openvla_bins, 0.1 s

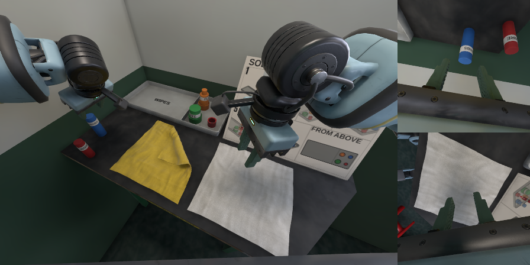R 110 50 334, -6 67 74, -18 -74 65, 36. L -337 -72 456, -52 33 79, -46 67 -58, 51. Base. Camera 431, 0 -66 -75

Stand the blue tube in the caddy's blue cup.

128 128 128 128 128 128 83 125 130 133 128 128 128 118 128 128 128
